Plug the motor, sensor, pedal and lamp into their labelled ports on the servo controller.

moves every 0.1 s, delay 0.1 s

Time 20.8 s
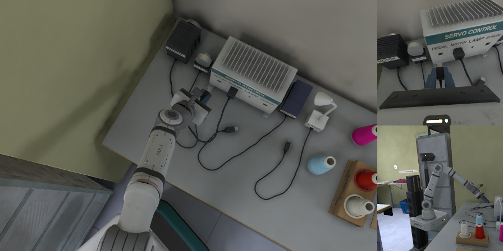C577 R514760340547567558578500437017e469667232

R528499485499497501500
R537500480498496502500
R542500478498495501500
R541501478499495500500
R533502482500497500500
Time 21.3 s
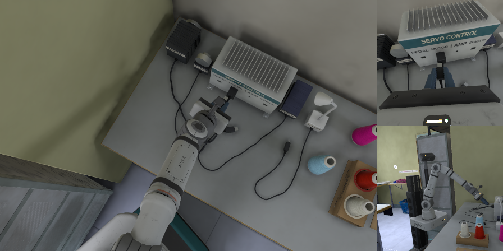C577 R531760331542569559582500442017e476665226

R524502487501498500500
R519502490501498500500
R519501491501498499500
R524502490501497499500
R530503489502497498500
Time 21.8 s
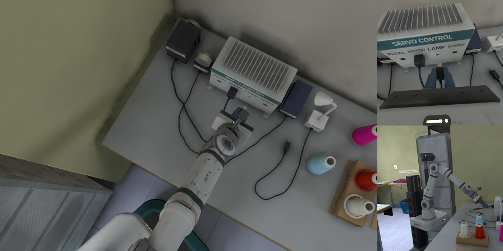C577 R544761324539567563584501446017e481666225

R530504492502497498500
R523504498
R515504503
R508502506
R504502505
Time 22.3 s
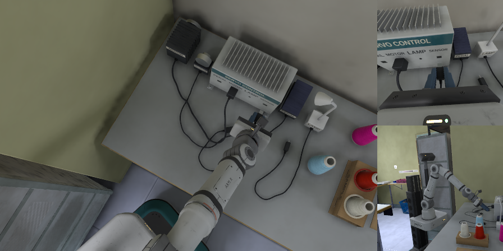C577 R556764322538565565586500449017e487668227

hold
hold
R500499500
hold
hold
hold
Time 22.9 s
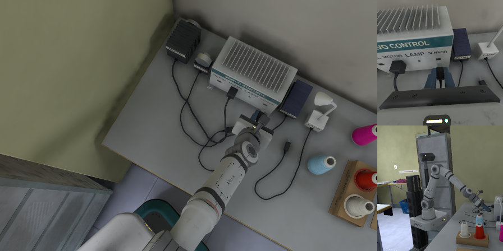C577 R557764323538565565586500449017e487669228

R500500501
R501500504
R501500505500499499500
R501500505
R502500505
R503500505
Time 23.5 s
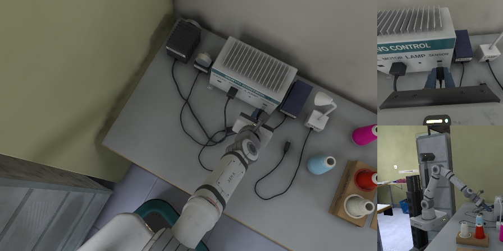C577 R557764326538565566587500450017e488670229

R503500505
R502499504
R502499504
R503500504
R503499505
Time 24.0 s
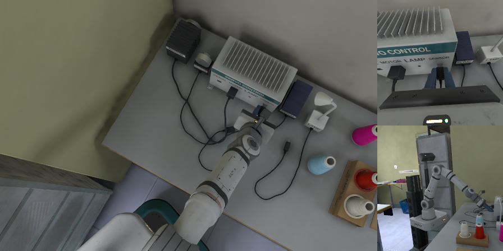C577 R559765328538565565587500450017e489671231

R504499506
R504499507
R504499507
R505499509
R506499510
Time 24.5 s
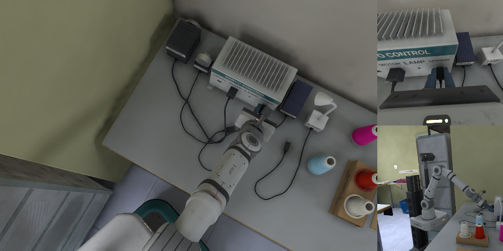C577 R559765329538566565586500450017e490671232

hold
R503499506
R502499504
hold
hold
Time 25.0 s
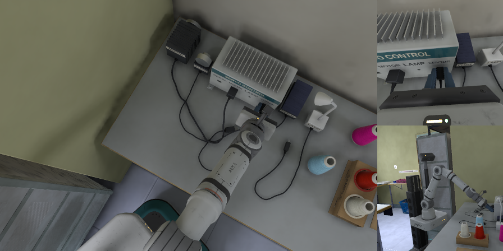C577 R560765330538566565587500450017e490672232

hold
hold
hold
hold
hold
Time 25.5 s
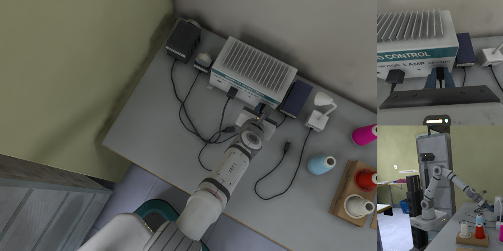C577 R560765330538566565587500450017e490672232

hold
R502499503500500500515
R501499502
R501499501
R500499500
R499495498
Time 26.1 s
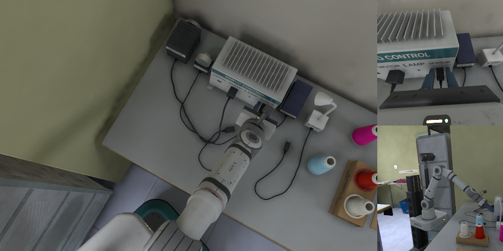C577 R560765330538566565587500450033e490672232

R497490495500501499500
R494484490500504499500
R489481486501507499511
R482485483501512499500
R476492481501516500500
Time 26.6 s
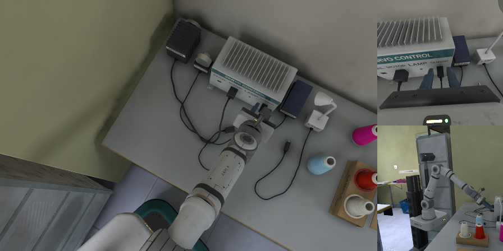C577 R556757325544564563582499443032e483667226

R471500480501517501500
R470507480501518501500
R470513481500518501500
R471516482499517500500
R475514485499515500500
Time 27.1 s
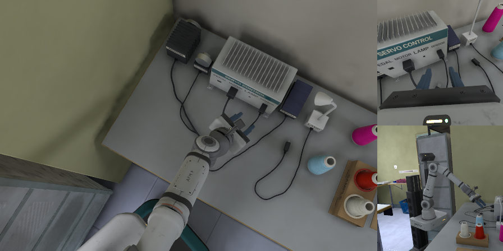C577 R541760315562564546560500420043e473664222

R481512488500512501500
R489509492500508501500
R494505496500505501500
R496503498
hold
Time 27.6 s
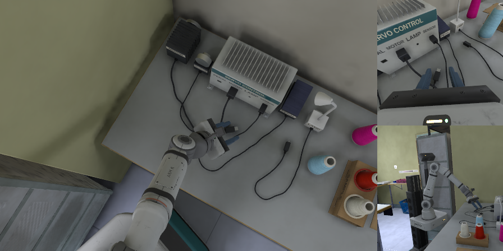C577 R533765310568565534545500411043e470664224

R500500500
hold
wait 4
R501500500
hold
hold
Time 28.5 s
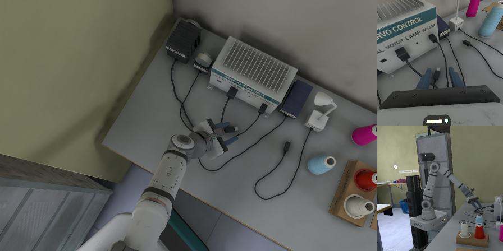C577 R534765310568565534545500411043e471664224

hold
R502500508500501500494
R504502516
R504512516
R503520509
R501525503
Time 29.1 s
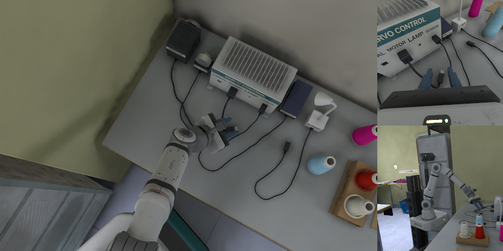C577 R535768315568565533544500410037e473667232

R500526499
R500519497
R500511498500500499462
R500506499
R500504500500500500500
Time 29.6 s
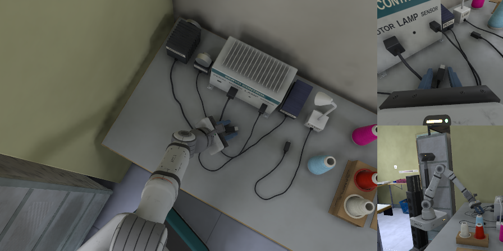C577 R535778315569564534544499410038e475670237

R500501499
hold
hold
hold
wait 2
R505496506
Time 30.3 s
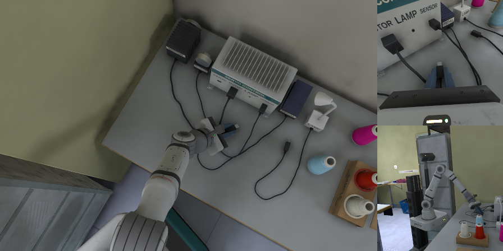C577 R535779315569564534544500410017e475670237

R511492513500498500500
R513486518500492500500
R511479521500487500500
R505474519500484500500
R499472515500483500500
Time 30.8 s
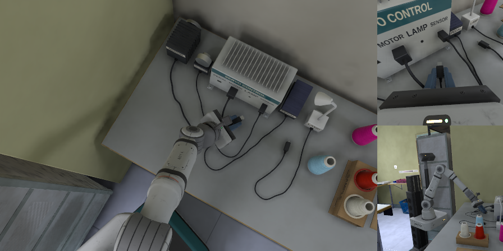C577 R540772323563565542556500417017e477669234

R494473510500485499500
R492476507501487499500
R493483505500491500500
R496490503500495501500
R498495502
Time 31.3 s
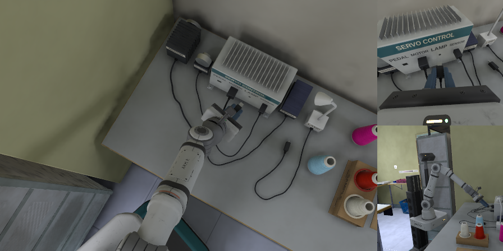C577 R537760328552564556574500432017e475666227

R500498500500499500500
hold
hold
hold
R493499504500498500500
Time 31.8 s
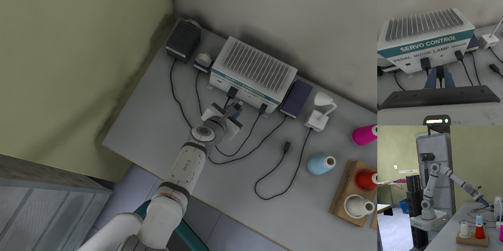C577 R537759328551565557575500433017e475666226

R485498508500496500500
R475500514500493500500
R468503519500490500500
R467506521501489500500
R472507520501490500500
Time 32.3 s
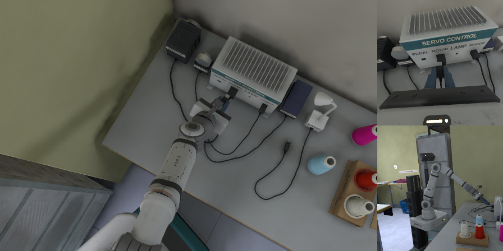C577 R524760336543564564583500444017e473666229

R483508519500493500500
R494507518500496500500
R500505513
R502502507
R501501503
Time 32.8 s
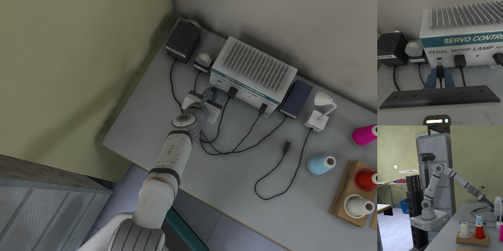C577 R520764344538564567587500451017e474669235

hold
hold
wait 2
R501500501
R502500503
R503501504501501500500
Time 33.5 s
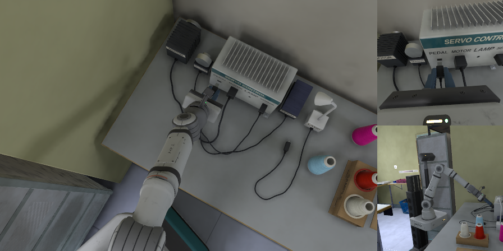C577 R520764344538564567587500450017e474669235

R503500505
R502500505
R502500504
R503500504
R503499504
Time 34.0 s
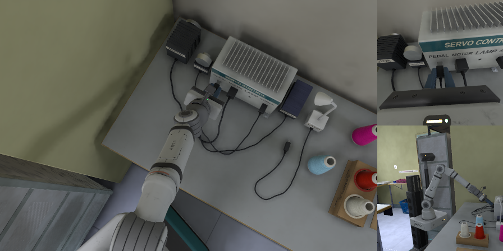C577 R522764347539564567586500450017e475670237

R503499505
R504499506
R504499507
R504499507
R505499508
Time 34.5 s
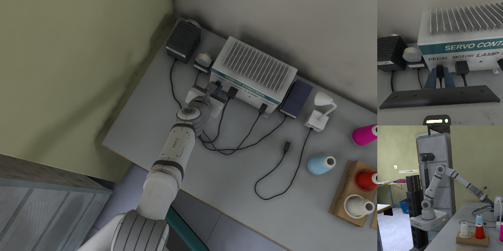C577 R522764348538564567586500450017e475671239

R506499509
hold
R503499505
hold
R502499504
hold
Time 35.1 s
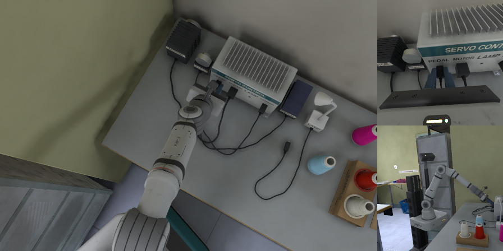C577 R523764349538564567587500450017e476671239

hold
R502499503501500499515
R501499502
hold
R500498501
R498493497
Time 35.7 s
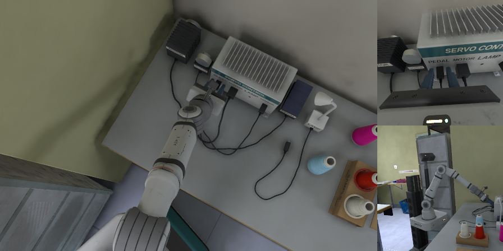C577 R523764350538563567587500450032e476671239

R498488491499501499500
R505482480499499499500
R514480470499497500500
R527488463499497501500
R536499463499496502497
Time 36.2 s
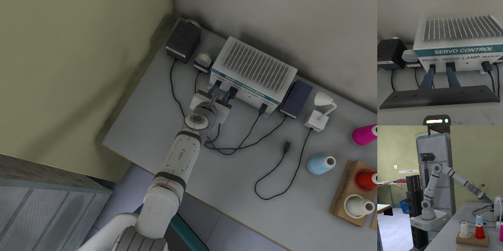C577 R529756338537564567588499453032e475666228

R541505463498496502500
R542506463
R542507464499499500500
R542509464500499499500
R541511463501498499500
